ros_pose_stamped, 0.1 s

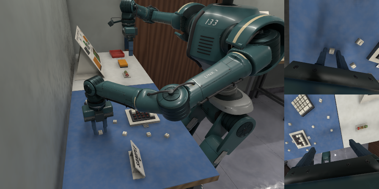R 352 -283 246, 0 0 -100, -1 -100 0, 110. L 540 53 18, -1 -1 -100, -99 -12 1, 30. Base. Camera 536 677 540, -23 -84 -50, -97 25 3
right_pose: {position: {x: 0.3522, y: -0.2831, z: 0.2462}, orientation: {x: -1.000, y: 0.005, z: 0.002, w: 0.001}}
right_gripper: {position: 0.1100}
left_pose: {position: {x: 0.5396, y: 0.0530, z: 0.0180}, orientation: {x: 0.747, y: -0.665, z: 0.001, w: 0.007}}
left_gripper: {position: 0.0300}
base: {forward: 0.0000, left: 0.0000, turn_left: 0.000}

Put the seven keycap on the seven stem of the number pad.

right_pose: {position: {x: 0.3523, y: -0.2831, z: 0.2462}, orientation: {x: -1.000, y: 0.005, z: 0.002, w: 0.001}}
left_pose: {position: {x: 0.5396, y: 0.0532, z: 0.0096}, orientation: {x: 0.747, y: -0.665, z: 0.001, w: 0.007}}
left_gripper: {position: 0.0240}
base: {forward: -0.0002, left: -0.0001, turn_left: 0.000}
